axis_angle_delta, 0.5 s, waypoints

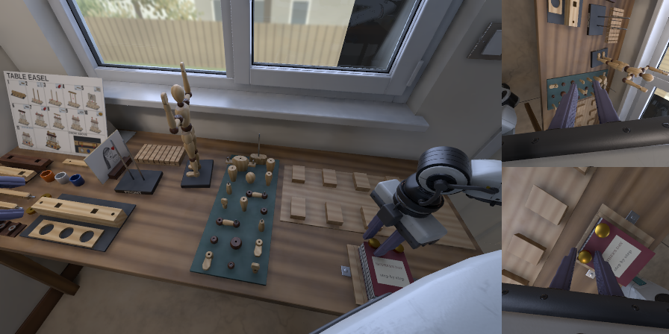R 246 -405 69, 0 0 -100, -99 16 0, 33. L 416 195 350, 45 -46 -77, 80 -18 57, 30. Base. Camera 145 -31 567, 66 -27 -70, -38 -92 0

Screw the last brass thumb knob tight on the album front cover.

right position: 0.0 0.0 0.0; rotation: 0.00 0.00 1.00 67.6
left position: 0.0 0.0 0.0
base: 0.0 0.0 0.0
